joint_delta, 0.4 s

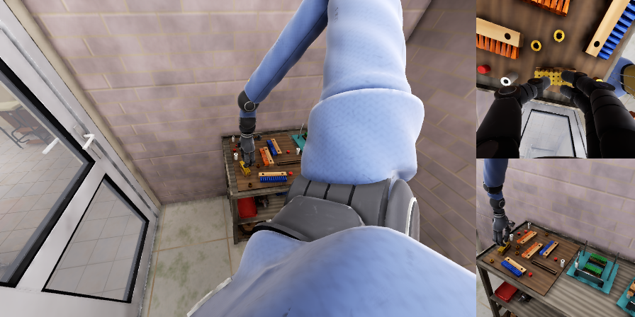R joints -34 132 -9 125 -32 4 -17, 515 -546 92, 0 0 -100, -91 42 0, 17, tips 0 -21 176, 15 19 178, -15 19 178. Torso joints 716. Base. Head -46 44. Camera 112 -68 735, 49 -51 -70, -72 -69 0

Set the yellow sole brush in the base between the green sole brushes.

R499498501500501499500509t500492500i500508500m500508500 B500500500
